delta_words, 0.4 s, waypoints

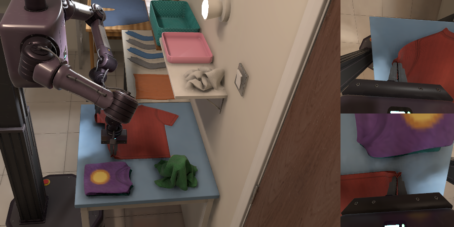R -149 1177 1141, -3 100 -1, -99 -3 -14, 4. L -256 1147 1388, -3 100 -1, 99 3 13, 2. Base. Camera 1203, 6 63 77, 100 -9 0

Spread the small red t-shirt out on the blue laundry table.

R right 8 up 12 away 1 tipleft 3 open 2 L right 27 up 36 away 4 tipleft 3 close 2 B500500500
